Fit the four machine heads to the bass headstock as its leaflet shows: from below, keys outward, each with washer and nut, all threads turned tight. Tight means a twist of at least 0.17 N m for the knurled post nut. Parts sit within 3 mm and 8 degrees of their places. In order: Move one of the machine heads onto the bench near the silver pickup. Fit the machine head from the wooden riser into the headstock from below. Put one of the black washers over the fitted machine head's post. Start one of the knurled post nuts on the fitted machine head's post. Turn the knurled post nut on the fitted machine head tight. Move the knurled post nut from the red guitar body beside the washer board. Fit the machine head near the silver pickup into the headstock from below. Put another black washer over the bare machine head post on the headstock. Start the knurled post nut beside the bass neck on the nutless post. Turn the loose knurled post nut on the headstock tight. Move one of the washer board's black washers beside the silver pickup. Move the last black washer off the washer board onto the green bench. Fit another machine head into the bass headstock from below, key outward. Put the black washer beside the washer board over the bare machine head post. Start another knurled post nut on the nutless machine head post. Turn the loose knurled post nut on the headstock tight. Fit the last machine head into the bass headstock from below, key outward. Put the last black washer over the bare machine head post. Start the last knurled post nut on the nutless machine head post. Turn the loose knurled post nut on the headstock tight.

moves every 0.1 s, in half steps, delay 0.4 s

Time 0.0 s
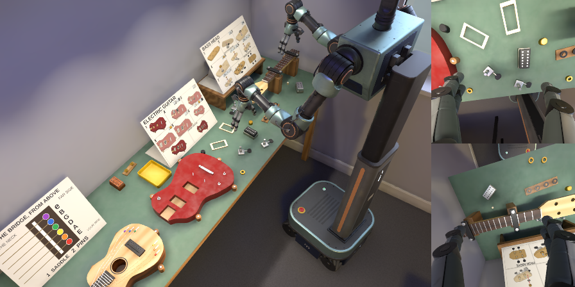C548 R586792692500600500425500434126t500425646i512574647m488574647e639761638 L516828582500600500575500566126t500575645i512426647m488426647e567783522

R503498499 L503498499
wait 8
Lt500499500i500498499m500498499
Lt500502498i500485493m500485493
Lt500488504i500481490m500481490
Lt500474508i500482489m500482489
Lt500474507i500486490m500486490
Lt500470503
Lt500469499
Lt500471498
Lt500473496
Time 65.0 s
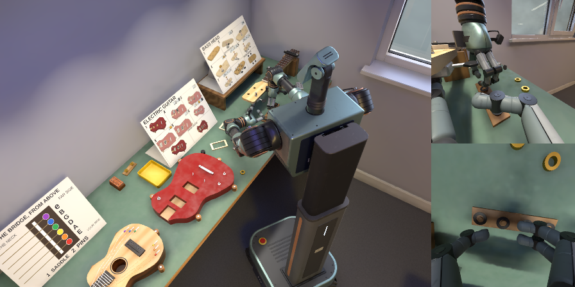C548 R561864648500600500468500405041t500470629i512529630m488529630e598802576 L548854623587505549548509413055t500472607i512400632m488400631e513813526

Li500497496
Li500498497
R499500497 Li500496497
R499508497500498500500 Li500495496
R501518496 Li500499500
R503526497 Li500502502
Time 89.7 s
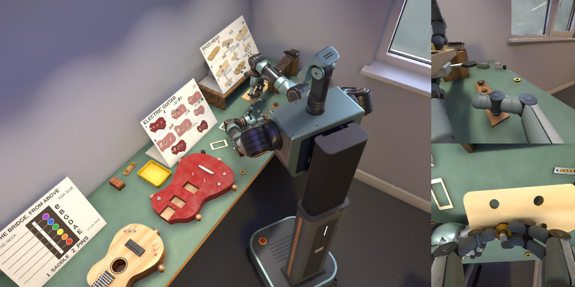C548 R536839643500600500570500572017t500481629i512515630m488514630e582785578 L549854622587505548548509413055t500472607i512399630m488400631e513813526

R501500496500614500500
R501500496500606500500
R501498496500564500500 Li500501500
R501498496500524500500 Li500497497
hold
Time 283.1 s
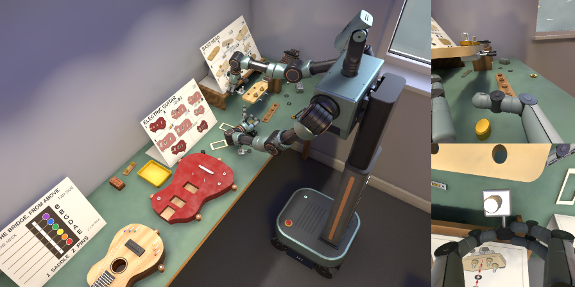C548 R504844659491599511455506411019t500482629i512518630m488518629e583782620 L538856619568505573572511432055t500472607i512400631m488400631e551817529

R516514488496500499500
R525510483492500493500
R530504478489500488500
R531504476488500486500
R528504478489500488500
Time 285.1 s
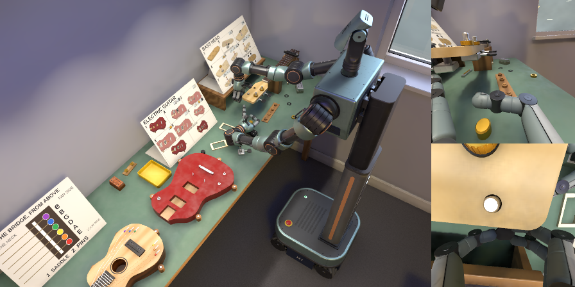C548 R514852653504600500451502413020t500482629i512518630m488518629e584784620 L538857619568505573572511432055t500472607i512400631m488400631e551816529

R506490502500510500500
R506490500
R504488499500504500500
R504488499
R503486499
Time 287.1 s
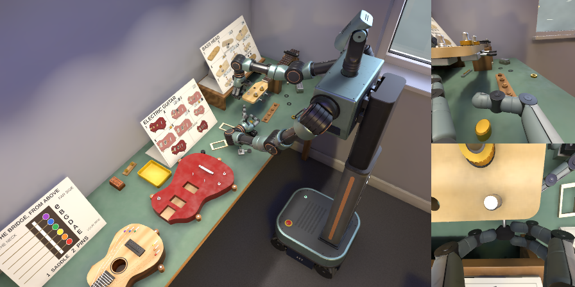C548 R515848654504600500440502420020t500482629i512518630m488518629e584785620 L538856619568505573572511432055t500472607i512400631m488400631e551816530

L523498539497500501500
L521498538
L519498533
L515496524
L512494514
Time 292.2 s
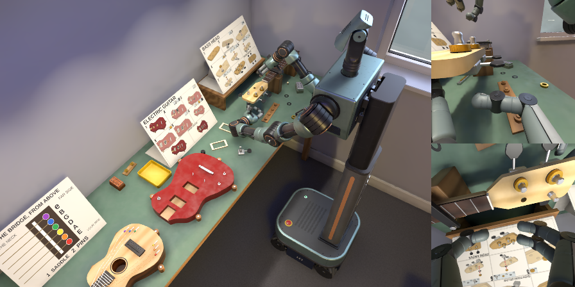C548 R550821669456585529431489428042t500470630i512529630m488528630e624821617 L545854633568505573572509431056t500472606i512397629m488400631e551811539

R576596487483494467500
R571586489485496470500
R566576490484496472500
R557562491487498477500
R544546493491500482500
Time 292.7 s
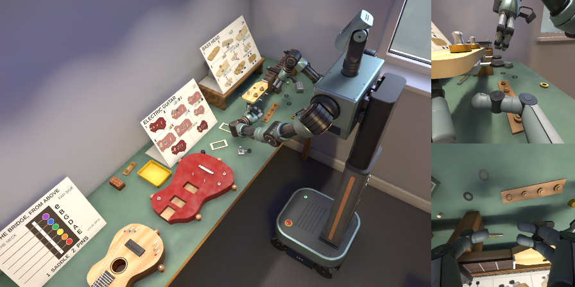C548 R572845663476596514438496421042t500470630i512529630m488528630e645825618 L545854633568505573572509431056t500472606i512397629m488400631e551811539

R531530495494500487500
R521518494497500491500
R512508495
hold
hold
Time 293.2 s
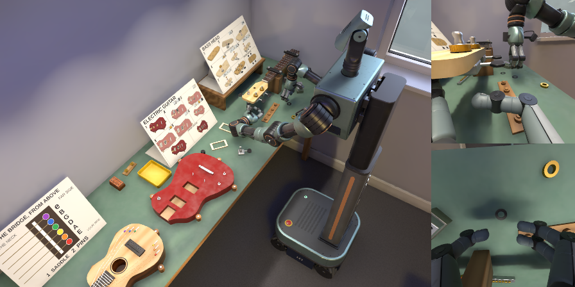C548 R588863661497600501439499420042t500470630i512529630m488528630e653825618 L545854633568505573572509432056t500472606i512397629m488400631e551811539

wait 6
R497496497
hold
hold
hold
R501516496
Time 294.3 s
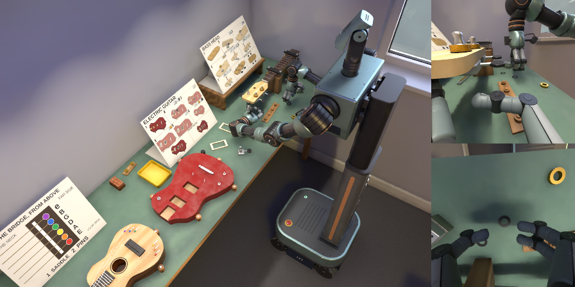C548 R590865661500600501439500420042t500470630i512529630m488528630e654825618 L545854633568505573572509431056t500472606i512397629m488400631e551811539

R499532496498498499500
R497538495
R497536497
R499528496
R501518498
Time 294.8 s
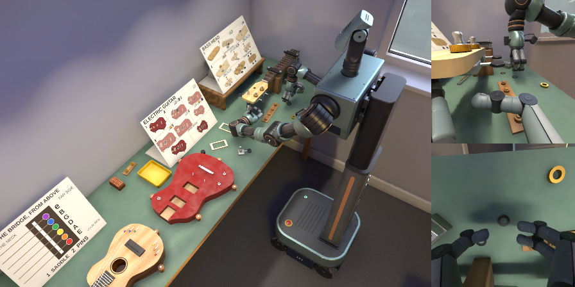C548 R589866661500600500439500420042t500470630i512529630m488528630e654825617 L545854633568505573572509431056t500472606i512397629m488400631e551811539

hold
R501500498
hold
hold
Rt500506500i500495500m500496500
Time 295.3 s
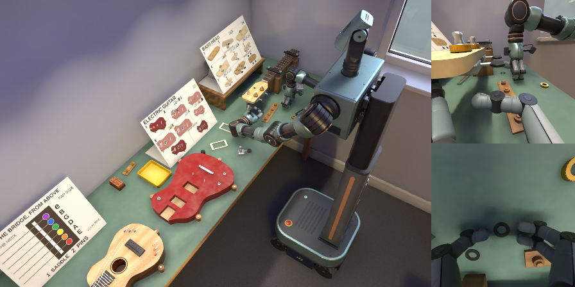C548 R589875660500600499440500420041t500470630i512529630m488528630e653826615 L545854633568505573572509431056t500472606i512397629m488400631e551811539

hold
Rm500496501
Ri500496500m500496500
Rt500502500i500496500m500496500
Ri500496500m500495500
Rt500503500i500496500m500496500
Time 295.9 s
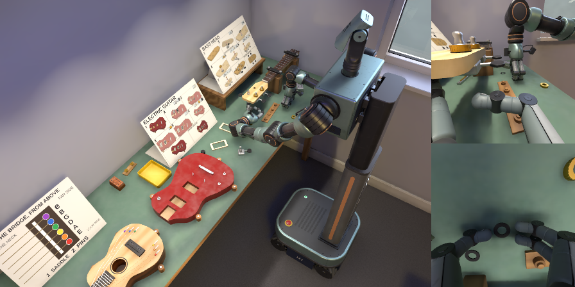C548 R588875661500600500440500420033t500475629i512525630m488525630e653826615 L545854633568505573572509431056t500472606i512397629m488400631e551811539

Ri500496501m500496501
Rt500503501i500496501m500496501
Rt500503500i500495500m500496500
Rt500504500i500495500m500495500
Rt500504500i500495500m500495500
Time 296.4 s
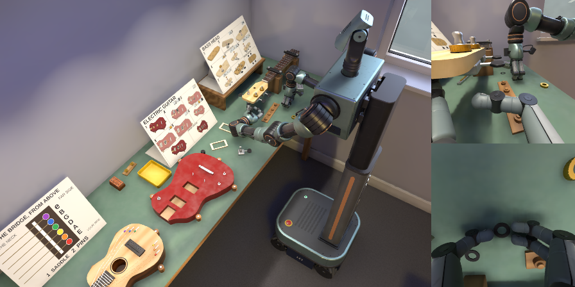C548 R588875661500600500440500420024t500478629i512519630m488519630e653826615 L545854633568505573572509431056t500472606i512397629m488400631e551811539

Rt500500499i500499500m500499500
R503502499t500502498i500498498m500498498
R503502499t500503498
Rt500505499i500497499m500497499
Rt500504499
hold
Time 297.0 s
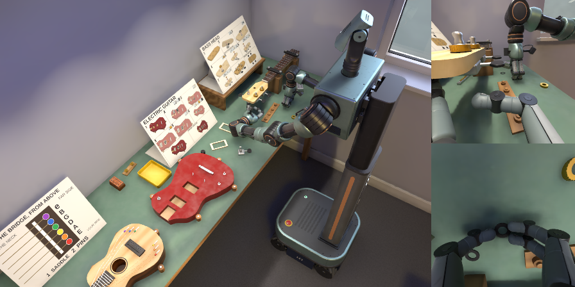C548 R588875660500600500440500420018t500480630i512515631m488515631e653826615 L545854633568505573572509431056t500472606i512397629m488400631e551811539

hold
R503492499
R503480499
R501464498
R499454497
R497454497
R494460498501500503500
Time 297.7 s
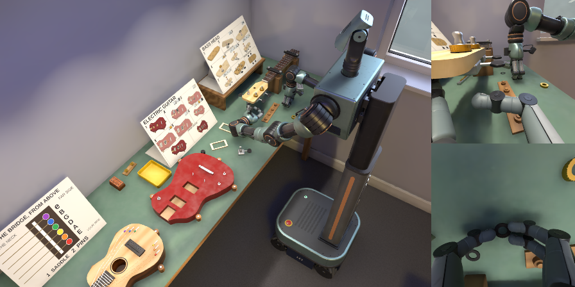C548 R589874661500600499440500420018t500480630i512515631m488515631e653826615 L545854633568505573572509431056t500472606i512397629m488400631e551811539

R487464500501500504500
R476464503502500507500
R458454505502498513500
R443444507503498518500
R429428511506498521500
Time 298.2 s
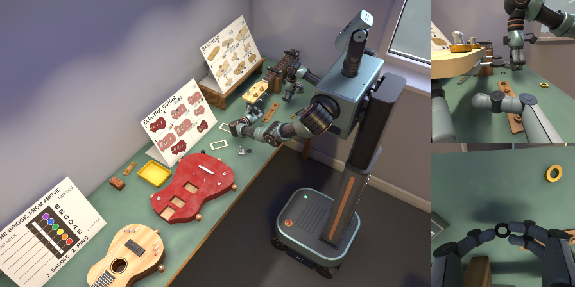C548 R588864661499600500440500420018t500480630i512515631m488515631e653825617 L545854633568505573572509431056t500472606i512397629m488400631e551811539

R423418511507498523500
R421408510507496525500
R421406510508496526500
R424406509509498524500
R425408509510498522500
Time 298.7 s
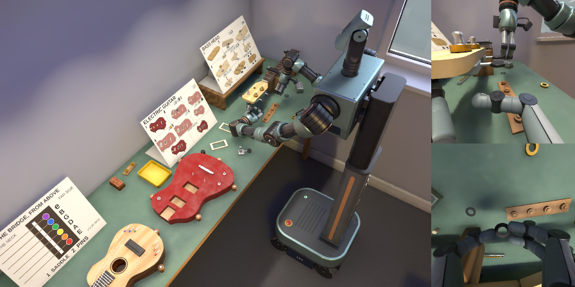C548 R573850663485599503442494419018t500480630i512515631m488515631e644824621 L545854633568505573572509432056t500472606i512397629m488400631e551811539

R423410511510500520500
R418418513512504516500
R413444510509506505500
R411478501502506492500
R422516481496506480500
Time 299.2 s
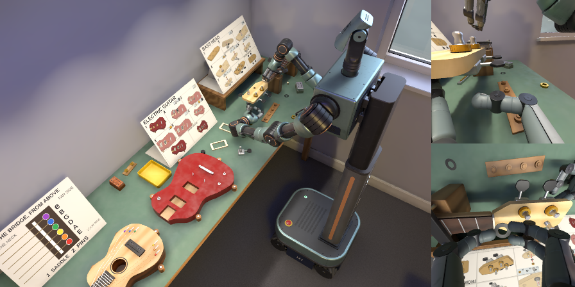C548 R552825667464593510446488417018t500480630i512515631m488515631e627819625 L545854633568505573572509432056t500472606i512397629m488400631e551811539

R438544463491504470500
R455554445488498465500
R466548436488496467500
R477536436488496471500
R485526443489496475500
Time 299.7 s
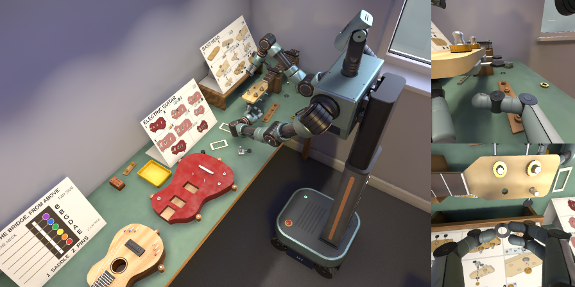C548 R530820667470595513441492419018t500480630i512515631m488515631e604808621 L545854633568505573572509431056t500472606i512397629m488400631e551811539

R493514458491496482500
R497506472495496490500
R499500485497498497500
hold
hold
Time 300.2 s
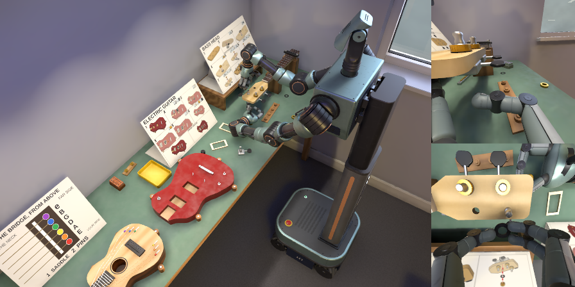C548 R522831652497600502443500418018t500480630i512515631m488515631e591798614 L545854633568505573572509431056t500472606i512397629m488400631e551811539

R504498499500500500500
hold
hold
hold
hold
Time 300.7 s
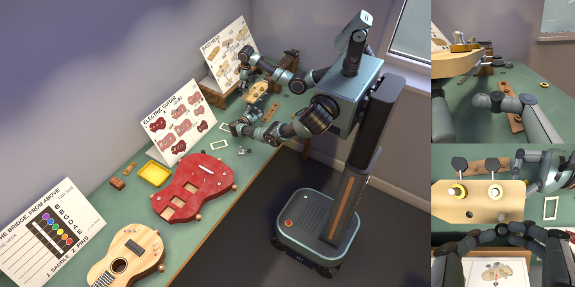C548 R522831649500600500444500417018t500480630i512515631m488515631e589796613 L545854633568505573572509431056t500472606i512397629m488400631e551811539

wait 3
R511502493
R519508487500502500500
R519510487
R513508492
R506510496
R503514497
R503518499
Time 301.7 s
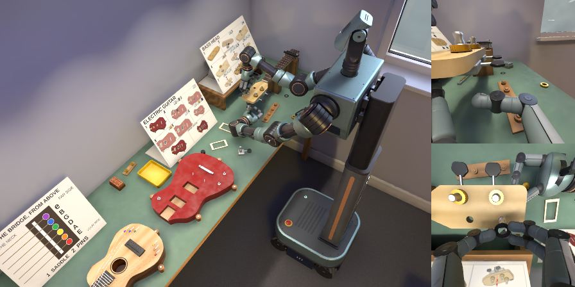C548 R524833648500600499444500417018t500480630i512515631m488515631e590798611 L545854633568505573572509431056t500472606i512397629m488400631e551811539

R503520499
R503518497
R501512496
R501506498
R503500499
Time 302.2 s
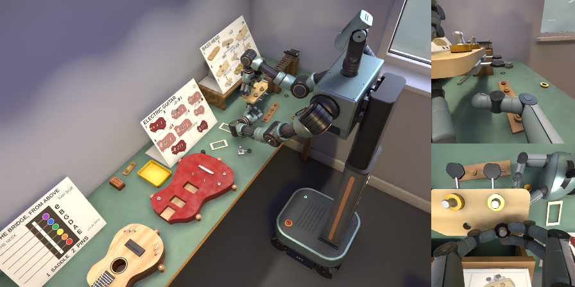C548 R525837648500600499443500418018t500480630i512515631m488515631e592801610 L545854633568505573572509431056t500472606i512397629m488400631e551811539

hold
hold
Rt500503499
Rt500501500i500499500m500499500
Rt500499500i500501500m500501500
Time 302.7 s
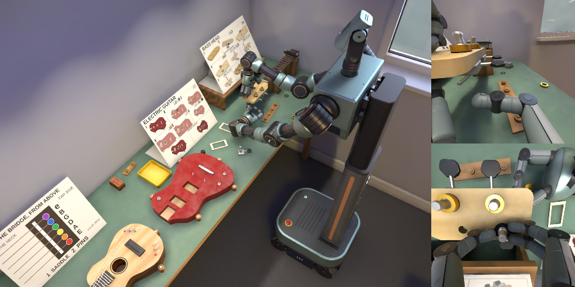C548 R525840648500600499443500418018t500480630i512515631m488515631e593801610 L545854633568505573572509431056t500472606i512397629m488400631e551811539

Rt500498500i500503500m500503500
Rt500496500i500504500m500504500
Rt500492500i500510500m500510500
Rt500495500
hold
hold
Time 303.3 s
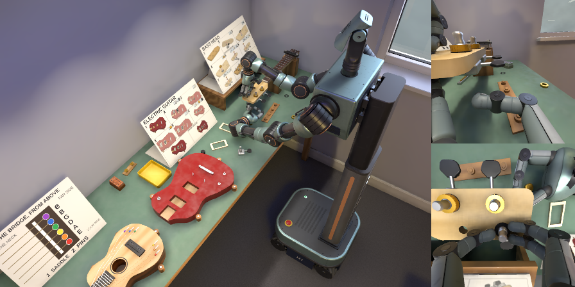C548 R525840648500600499443500418020t500479630i512516631m488516631e593801610 L545854633568505573572509431056t500472606i512397629m488400631e551811539

hold
hold
hold
R501496498t500500499
R503486499499500502500
R503474497498500508500
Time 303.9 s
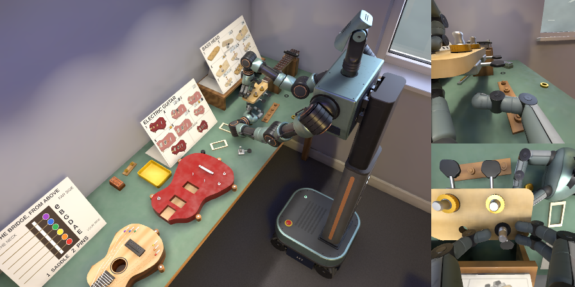C548 R525840648500600499443500418036t500473630i512526631m488526631e593801610 L545854633568505573572509431056t500472606i512397629m488400631e551811539

R505466497494500517500
R504464499490500524500
R505468504491502522500
R504476506494504517500
R505482510500508513500 Li500496496
R507482517505508510500
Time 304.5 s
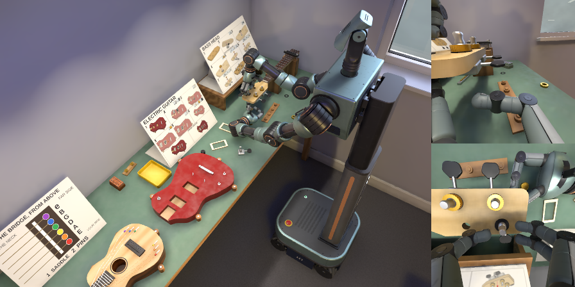C548 R525835648492600497444493418036t500473629i512526631m488526631e594803610 L545854633569505573572509431056t500472606i512397629m488400631e551811539

R517470525513498517500
R530460524521484526500 Li500496496
R549462510527470528500 Li500497496
R567474494531458523500
R583502477528456511500 Li500496495
